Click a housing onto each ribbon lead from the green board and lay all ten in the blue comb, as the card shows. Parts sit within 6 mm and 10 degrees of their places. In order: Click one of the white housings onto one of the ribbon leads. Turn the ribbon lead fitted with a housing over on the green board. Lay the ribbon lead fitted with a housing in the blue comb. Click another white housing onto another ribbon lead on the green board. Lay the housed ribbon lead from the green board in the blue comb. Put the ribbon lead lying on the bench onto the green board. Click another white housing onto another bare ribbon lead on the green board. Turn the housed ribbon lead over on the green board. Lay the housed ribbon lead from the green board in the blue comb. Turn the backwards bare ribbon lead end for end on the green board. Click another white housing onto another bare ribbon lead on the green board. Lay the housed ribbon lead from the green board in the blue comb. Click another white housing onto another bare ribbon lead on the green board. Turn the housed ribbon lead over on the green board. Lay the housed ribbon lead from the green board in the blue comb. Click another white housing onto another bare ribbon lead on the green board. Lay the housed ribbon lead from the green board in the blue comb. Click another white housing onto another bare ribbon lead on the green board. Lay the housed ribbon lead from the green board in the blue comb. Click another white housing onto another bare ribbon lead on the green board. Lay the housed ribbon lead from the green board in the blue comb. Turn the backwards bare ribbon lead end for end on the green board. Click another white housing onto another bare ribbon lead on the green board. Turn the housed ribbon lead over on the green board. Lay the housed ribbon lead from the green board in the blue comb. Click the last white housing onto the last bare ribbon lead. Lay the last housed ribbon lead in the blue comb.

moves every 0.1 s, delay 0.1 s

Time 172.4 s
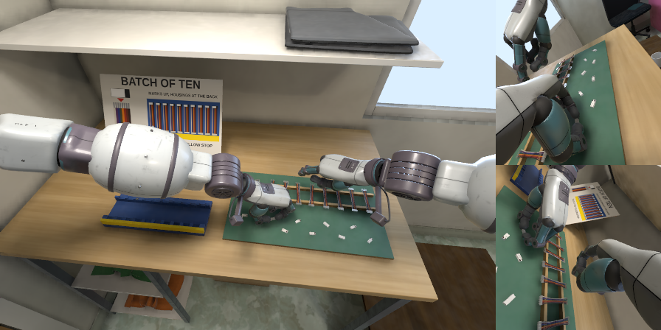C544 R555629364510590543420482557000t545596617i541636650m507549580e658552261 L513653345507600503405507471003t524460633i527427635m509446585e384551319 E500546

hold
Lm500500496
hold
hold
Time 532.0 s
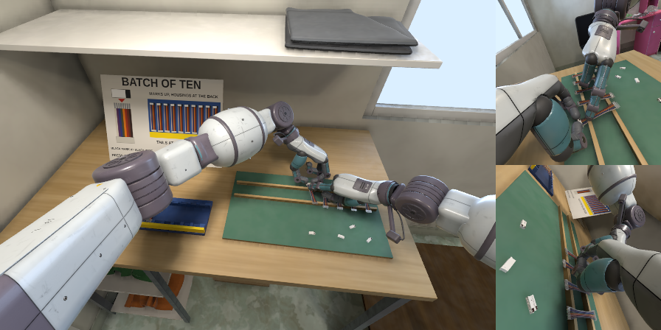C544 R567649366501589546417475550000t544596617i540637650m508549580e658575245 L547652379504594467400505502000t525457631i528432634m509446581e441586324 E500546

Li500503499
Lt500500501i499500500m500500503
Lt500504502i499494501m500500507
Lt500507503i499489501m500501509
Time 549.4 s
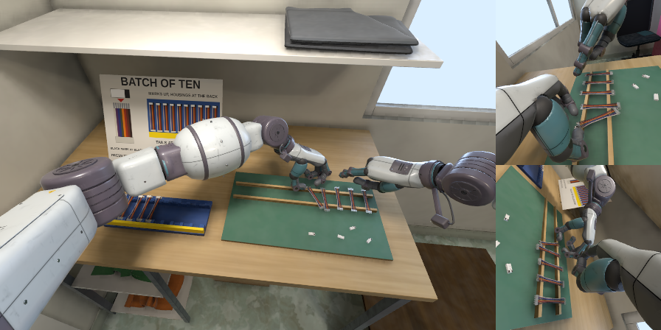C544 R586630363511590543420482557000t544596617i540636650m508549580e664557236 L545650373512597481406504466018t521472635i526420635m508446593e415585321 E500546

L495492494517500504500t502497499
R500500500 L497495496511500502500t503493497
L498499499505500501500t502493497
Lt501495498
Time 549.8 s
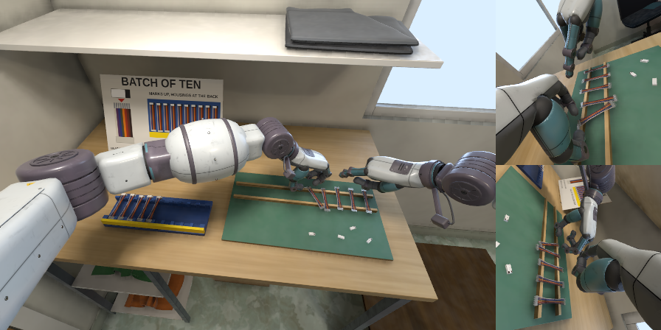C544 R586630363511590543420483557000t544596617i540636650m508549580e664557236 L543647372507600502406507467015t523469634i526420635m508446593e410582321 E500546

Lt501496499
Lt500496500
L500501500499500500500
L501502501492499498500
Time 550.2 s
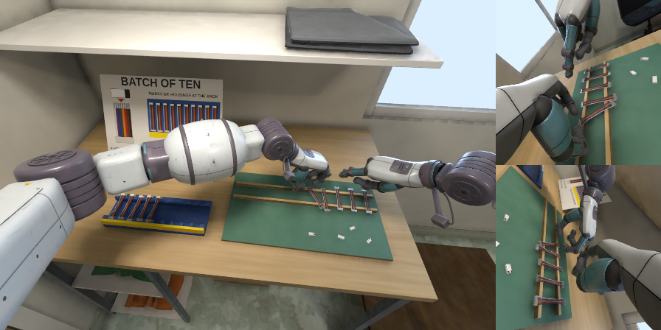C544 R586630363511590543420483557000t544596617i540636650m508549580e664557236 L543647372507600502406507467010t524464633i526420635m508446593e411582321 E500546

L502503503485499495500
L502505505481499494500
L501505506481498494500
L502505505480498494500e514512498
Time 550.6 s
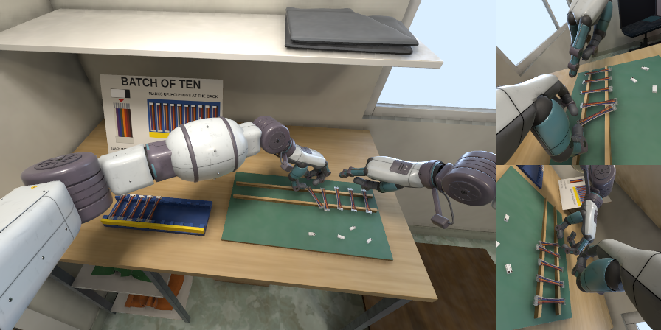C544 R586630363511590543420483557000t544596617i540636650m508549580e664557236 L544648372513597482407506464009t524463633i526420635m508446593e415586320 E500546

L502505504482498494500e515512498
L502506503488499496500e512509498
L501509501
L500507500
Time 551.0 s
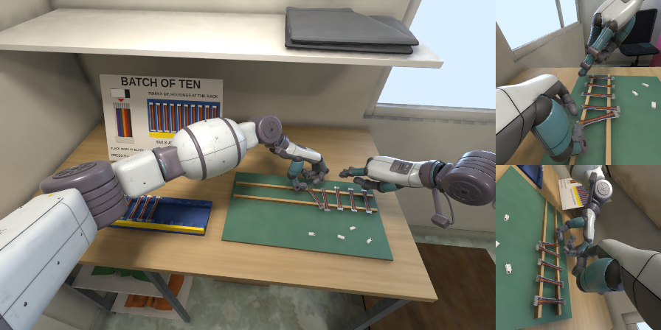C544 R586630363511590543420483557000t544596617i540636650m508549580e664557236 L545650373520590462408504461009t524463633i526420635m508446593e420590319 E500546

L500506500
hold
Lt499501501
hold
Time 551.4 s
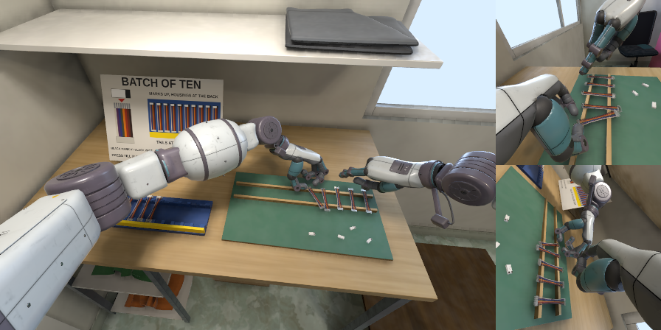C544 R586630363511590543420483557000t544596617i540636650m508549580e664557236 L545651373520590462408504461009t525463632i526420635m508446593e420590320 E500546

hold
L500507499i500501500
L500509499t499497501i500505500
hold
Li500505500
Li500505501
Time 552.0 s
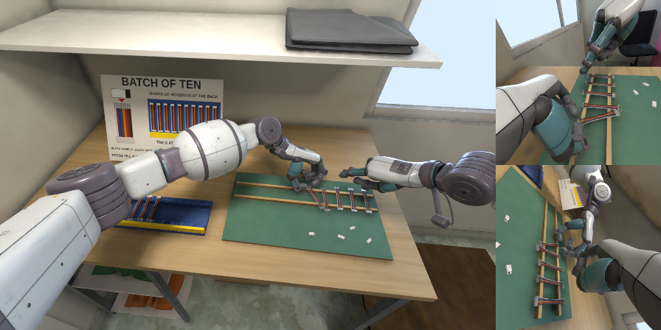C544 R586630363511590543419483557000t544596617i540636650m508549580e665557237 L545651374520591462408504461005t526461632i527425635m508446593e420590320 E500546

hold
Lt498498502i501505500
Lt498497502i501506500
Li501506499
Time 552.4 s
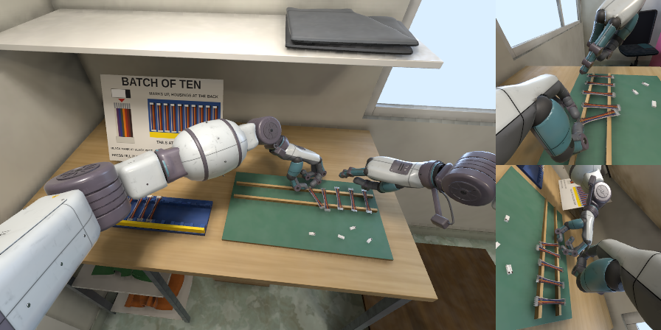C544 R586630363511590543420483557000t544596617i540636650m508549580e665557237 L545651374520591462408504461002t526460632i527430636m508446593e420590320 E500546

L502509499t498501501i500501499
Lt498498500i500503497m500500499
Lt499496499i501505496m500500496
Li501504498m500500497
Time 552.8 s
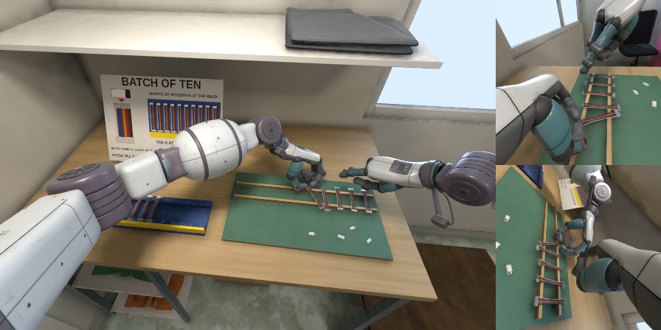C544 R586630363511590543420483557000t544596617i540636650m508549580e665557237 L545651374520591462408504461002t526461632i527431636m508446592e420590320 E500546

L501509499501500499500t499499500i500501500m500500501
Lt500500501i500499500
Lt500501501i500499500
Lt500502501i500499500m500500501
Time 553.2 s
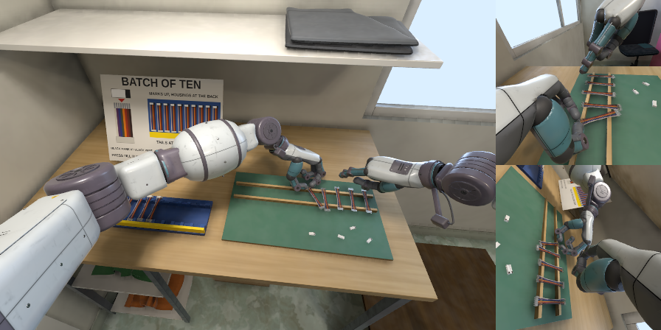C544 R586630363511590543419483557000t544596617i540636650m508549580e665557237 L545651374520591463408504461002t527461631i527431636m508446592e420590320 E500546

Lt499503501i500498500
Lt499505502i500497500
Lt498508503i499493500
Lt497508504i499492499
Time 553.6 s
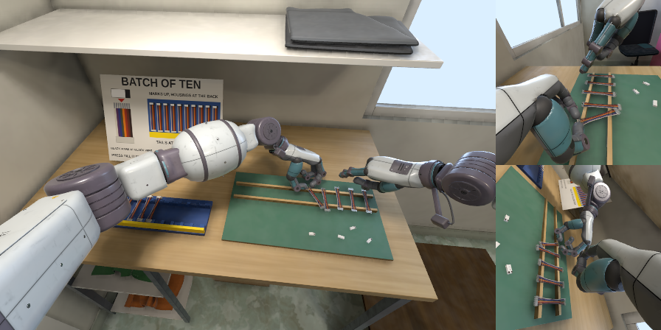C544 R586630363511590543420483557000t544596617i540636650m508549580e664557236 L545651374520591463408504461005t527463629i527428636m508446593e420590320 E500546

Lt496508505
Lt495508504
Lt495508504m500499500
Lt495508504
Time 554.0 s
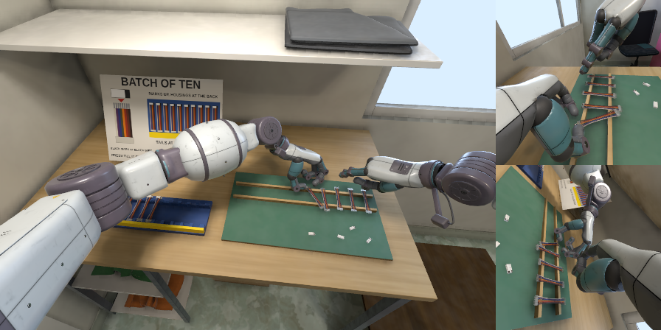C544 R586630363511590543420483557000t544596617i540636650m508549580e664557236 L545651374520591463408504461012t525465630i526421635m508446593e420590320 E500546

hold
L498508499t496508505
L498507498503500500500
L498505498507500502500t496509505
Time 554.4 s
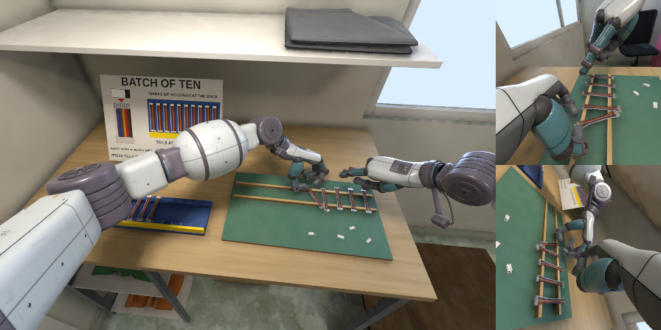C544 R586630363511590543420483557000t544596617i540636650m508549580e664557236 L545651374519591464408504461012t524466631i526421635m508445593e420590320 E500546

L498501496513501504500t496509504
L497497495518502505500t496509504
L495494494521502506500t497508503
L495492494521502506500t498505502e482481503
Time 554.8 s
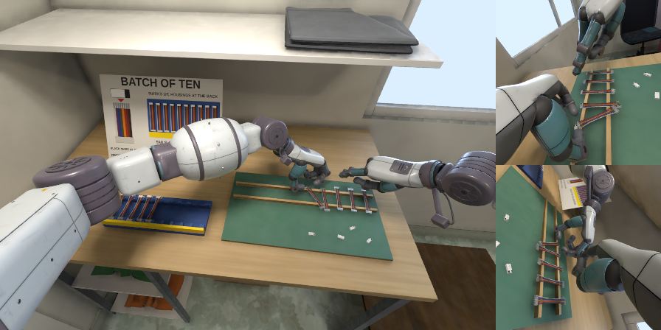C544 R586630363511590543420483557000t544596617i540636650m508549580e664557236 L544649373511598485407505464020t521473635i526421635m508445593e414585321 E500546

L497492495517502504500t501499500e487485503
L499495496511501503500t503493498e492491502
L499500498t504492497
Lt502493498
